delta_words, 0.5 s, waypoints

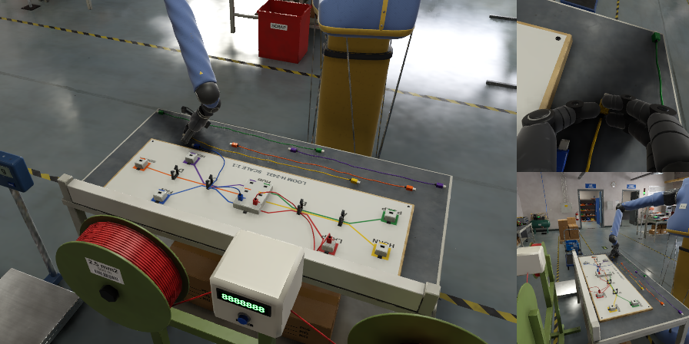R -318 1171 1639, -49 82 30, 31 -16 94, 5, tips 0 -16 159, 15 8 158, -15 16 160. Base. Camera 1184, 0 64 76, 100 0 0

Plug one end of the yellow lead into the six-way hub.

R right 10 up 50 near 13 tipnear 3 cw 3 tipright 1 close 5t500509495i500495498m500490495 B500500500
